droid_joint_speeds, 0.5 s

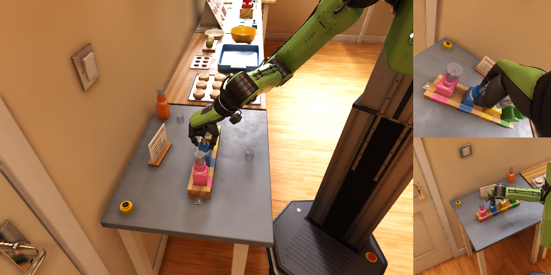R joints -3 34 117 -96 67, 420 -385 116, 0 0 -100, 51 -86 0, 19, tips 17 22 125, 15 66 126, 6 45 70, -11 41 62. Torso joints 803. Base. Camera 836 47 657, -54 -54 -65, -70 72 -2

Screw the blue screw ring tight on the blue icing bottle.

[0.00, 0.00, 0.00, 0.00, 0.00, 0.80, -0.034, 0.000, 0.001, 0.031, 0.001, 0.000, 0.000, 0.000, 0.000, 0.000, 0.000, 0.000, 0.000, 0.000, 0.000, 0.000]
